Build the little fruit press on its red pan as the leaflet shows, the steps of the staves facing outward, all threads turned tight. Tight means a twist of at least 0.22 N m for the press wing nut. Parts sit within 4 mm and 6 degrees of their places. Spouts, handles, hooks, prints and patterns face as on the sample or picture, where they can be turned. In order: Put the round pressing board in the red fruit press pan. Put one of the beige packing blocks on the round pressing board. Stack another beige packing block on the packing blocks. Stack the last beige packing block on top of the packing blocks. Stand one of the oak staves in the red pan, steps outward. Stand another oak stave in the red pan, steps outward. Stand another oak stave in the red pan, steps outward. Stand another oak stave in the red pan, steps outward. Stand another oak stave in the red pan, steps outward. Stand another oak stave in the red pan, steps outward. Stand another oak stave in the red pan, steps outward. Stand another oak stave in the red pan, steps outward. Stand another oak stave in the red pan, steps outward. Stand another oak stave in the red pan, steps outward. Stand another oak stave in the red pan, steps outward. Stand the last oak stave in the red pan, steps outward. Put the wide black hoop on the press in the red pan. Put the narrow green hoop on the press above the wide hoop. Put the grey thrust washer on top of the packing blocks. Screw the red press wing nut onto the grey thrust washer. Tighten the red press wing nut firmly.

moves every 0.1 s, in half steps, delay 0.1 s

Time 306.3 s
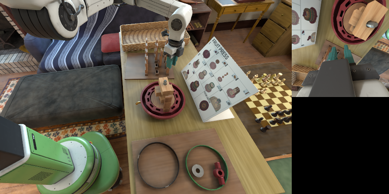C555 R535624388500600500421500439026e464549428

R514524609500568500500e483500504
R512520599502560499500
R511514580502550499500
R507512553502536499500
R504506531502522499500
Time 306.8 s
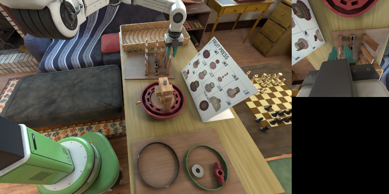C555 R538629415500600500400500491026e459550429

R500502514500510500500
R501500504
hold
hold
R500510500
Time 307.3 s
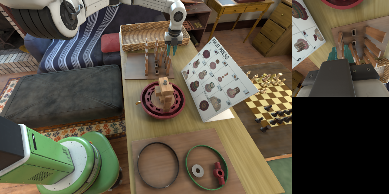C555 R539630420500600500400500501026e459551429

R500522500502498499500
R501538497502496499500
R501546497500496500474
R500540500e507514495
R500526500e505510497
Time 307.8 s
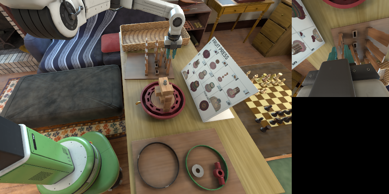C555 R539638419500600500400500499026e460556428

R500512500e502502499
R500504500e502502499
hold
hold
hold
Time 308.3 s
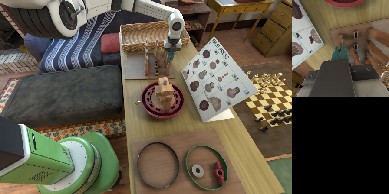C555 R539641420500600500400500499008e461557428

R499486498
R499470498
R500446500500498500500
R501432494500494500500
R500430468500476500500
